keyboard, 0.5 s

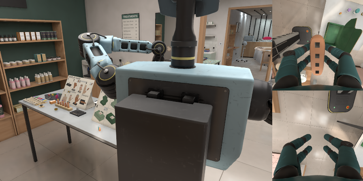R 636 400 563, 0 100 0, -89 0 45, 31, tips 19 -24 131, 19 24 131, -19 24 131, -19 -24 131. L 99 295 866, 0 100 0, 43 0 90, 27, tips 19 21 130, 19 -22 131, -19 -22 131, -19 21 130. Base. Camera 1515, 0 30 95, 100 1 0

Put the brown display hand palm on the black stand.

L> x15 B -39 80 -7.6
